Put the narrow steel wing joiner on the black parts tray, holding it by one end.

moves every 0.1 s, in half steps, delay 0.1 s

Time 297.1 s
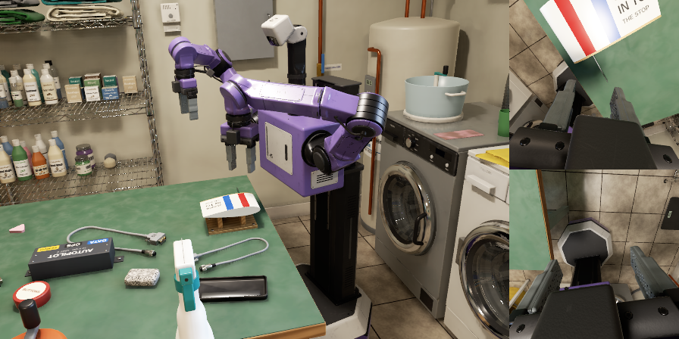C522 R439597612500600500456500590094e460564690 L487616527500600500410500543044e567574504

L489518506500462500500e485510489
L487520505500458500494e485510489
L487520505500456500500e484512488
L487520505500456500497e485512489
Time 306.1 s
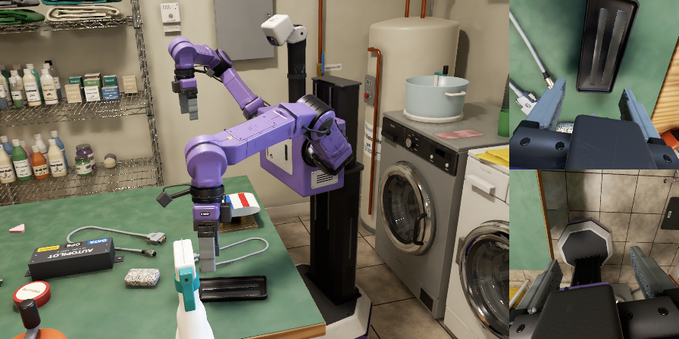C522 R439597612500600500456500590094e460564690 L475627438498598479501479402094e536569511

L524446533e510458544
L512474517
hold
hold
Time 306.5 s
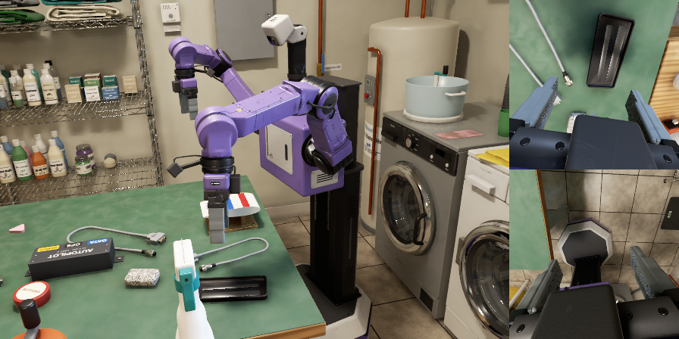C522 R439597612500600500456500590094e460564690 L479618443498598479501479402094e537564517

hold
hold
hold
hold
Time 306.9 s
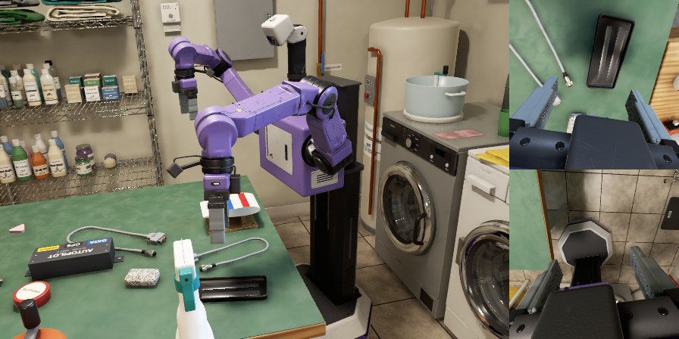C522 R439597612500600500456500590094e460564690 L479618443499598479501479402094e537564517

hold
hold
hold
hold
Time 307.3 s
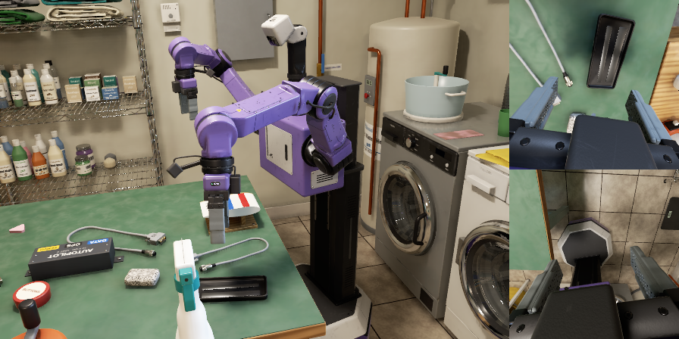C522 R439597612500600500456500590094e460564690 L479618443499598479501479402094e537564517

hold
hold
hold
hold
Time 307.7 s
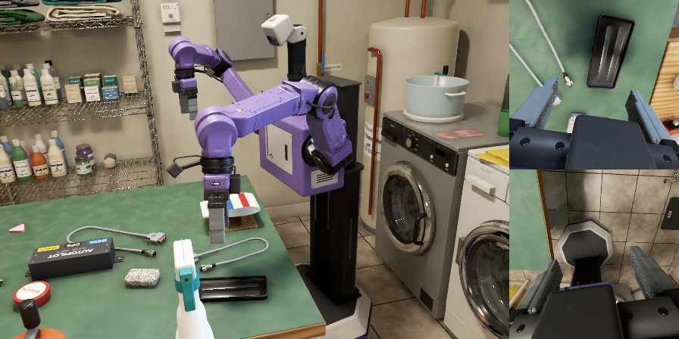C522 R439597612500600500456500590094e460564690 L479618443499598479501479402094e537564517

done
